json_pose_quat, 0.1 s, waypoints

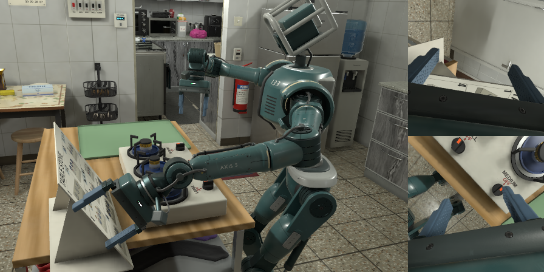R 414 13 237, 4 25 -97, 98 -18 -1, 80. L 585 675 174, 82 28 -50, 47 16 87, 110. Base. Camera 355 1324 632, 1 -94 -35, -100 -2 4
{"right": {"position": [0.414, 0.013, 0.237], "rotation": [0.083, -0.764, -0.633, -0.095], "gripper": 0.080}, "left": {"position": [0.585, 0.675, 0.174], "rotation": [0.290, 0.502, 0.706, 0.408], "gripper": 0.110}, "base": [0.000, 0.000, 0.000]}

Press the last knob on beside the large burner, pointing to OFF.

{"left": {"position": [0.605, 0.676, 0.159], "rotation": [0.286, 0.501, 0.708, 0.406]}}
